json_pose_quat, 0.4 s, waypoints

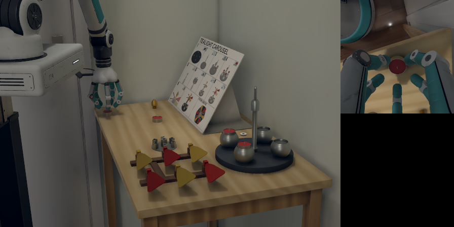R 121 540 826, 0 0 -100, 74 68 0, 50, tips 0 -33 146, 31 -10 147, 20 27 147, -19 27 147, -31 -10 147. Base. Camera 655 -1158 1357, -16 94 -31, 99 16 -3
{"arm": {"position": [0.121, 0.540, 0.826], "rotation": [0.001, 0.402, 0.916, 0.000], "gripper": 0.050, "thumb": [0.000, -0.033, 0.146], "index": [0.031, -0.010, 0.147], "middle": [0.020, 0.027, 0.147], "ring": [-0.019, 0.027, 0.147], "little": [-0.031, -0.010, 0.147]}, "base": [0.000, 0.000, 0.000]}

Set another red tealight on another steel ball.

{"arm": {"position": [0.122, 0.540, 0.798], "index": [0.032, -0.010, 0.147], "ring": [-0.019, 0.026, 0.147]}}
